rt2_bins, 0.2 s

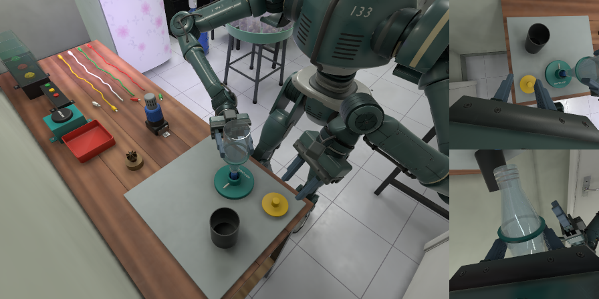R 462 6 176, 58 81 7, -81 58 -1, 64. L 449 174 185, 43 -16 -89, -32 -95 1, 44. Base. Camera 779 278 683, -45 -45 -77, -71 70 1

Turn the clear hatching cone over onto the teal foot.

0 128 128 126 128 128 128 114 128 128 128 128 128 128 153 128 128 128
